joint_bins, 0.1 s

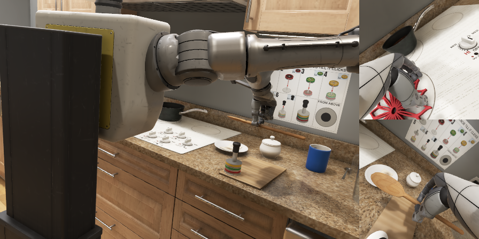R joints 72 84 -70 126 -121 71 -102, 530 -299 172, 0 0 -100, 98 -21 0, 0, tips 18 39 122, 19 61 124, 7 49 68, -11 47 60. L joints 29 56 -35 100 50 -56 29, 679 355 19, -1 -9 -100, -98 21 -1, 50, tips 13 -18 134, 24 -83 136, 6 -84 135, -11 -84 131. Torso joints 812. Base. Camera -506 -530 424, 85 46 -25, 49 -86 10

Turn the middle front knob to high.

128 128 128 128 128 128 128 0 128 128 128 128 128 128 128 128 128 128 128 128 126 132 130 126 135 132 122 124 128 128 128 128 128 128 128 128 128 128 128 128 128 128 128 128
